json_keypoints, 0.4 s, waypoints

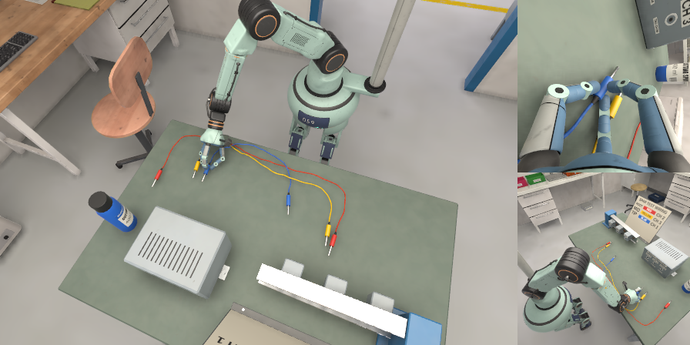R 503 -302 17, 80 5 -60, 37 -83 41, 15, tips 0 -15 143, 12 7 144, -14 9 144. Base. Camera 955 168 1005, -44 -24 -87, -38 92 -7
{"arm": {"points": [407.6, -308.3, 89.3, 496.7, -288.0, 9.6, 509.3, -316.8, 23.9], "thumb": [0.0, -14.9, 143.5], "index": [12.2, 7.2, 143.7], "middle": [-13.9, 9.4, 144.4]}, "base": [0.0, 0.0, 0.000]}

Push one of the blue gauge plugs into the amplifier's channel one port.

{"arm": {"points": [423.8, -290.8, 125.4, 512.6, -271.3, 45.1, 525.2, -300.8, 59.6], "thumb": [0.0, -16.6, 144.1], "index": [13.2, 7.2, 144.7], "middle": [-14.6, 7.5, 144.3]}, "base": [-0.3, -0.3, 0.000]}
